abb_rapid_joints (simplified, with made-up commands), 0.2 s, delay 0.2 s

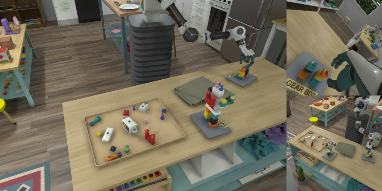R joints 29 27 66 -7 -75 54, 520 -544 148, -2 -2 -100, 45 -89 1, 38, tips 15 20 124, 23 73 125, 7 73 126, -10 40 66, -22 39 60. Torso joints 453. Base. Camera -415 -1609 833, 15 77 -62, 98 -20 -1
MoveAbsJ [29.0,27.0,66.0,-7.3,-75.5,54.3], v10, fine, tool0;
g_MoveTo 37.7;
Set_thumb [15.3,20.2,124.4];
Set_index [23.4,72.7,125.5];
Set_middle [6.5,73.1,125.7];
Set_ring [-9.9,39.9,65.6];
Set_little [-21.7,38.7,59.7];
Set_torso [453.3];
Set_base [0.0,0.0,0.0];

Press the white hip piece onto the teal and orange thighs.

MoveAbsJ [9.6,35.8,84.0,0.5,-77.5,64.4], v400, fine, tool0;
Set_thumb [15.6,19.8,124.6];
Set_index [23.5,73.7,125.6];
Set_middle [6.5,73.5,125.8];
Set_ring [-9.9,39.8,65.1];
Set_little [-21.5,38.7,59.9];
Set_base [0.1,0.1,0.0];
